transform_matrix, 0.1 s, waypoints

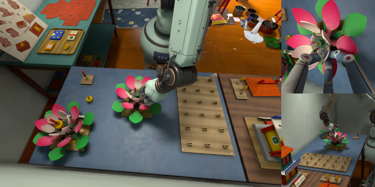R 391 -105 120, -19 -38 -90, 48 77 -42, 2, tips 0 -10 147, 6 5 146, -7 5 146. Base. Camera 687 -99 652, -50 -5 -86, -7 100 -1
matrix: -0.856 0.479 -0.195 0.391 0.516 0.769 -0.378 -0.105 -0.031 -0.424 -0.905 0.120; gripper: 0.002; thumb: 0.000 -0.010 0.147; index: 0.006 0.005 0.146; middle: -0.007 0.005 0.146
base: 0.000 0.000 0.000

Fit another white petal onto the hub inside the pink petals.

matrix: -0.858 0.476 -0.192 0.393 0.512 0.775 -0.371 -0.103 -0.028 -0.416 -0.909 0.119; gripper: 0.008; thumb: 0.000 -0.014 0.147; index: 0.010 0.007 0.146; middle: -0.011 0.007 0.146
base: 0.000 0.000 0.001
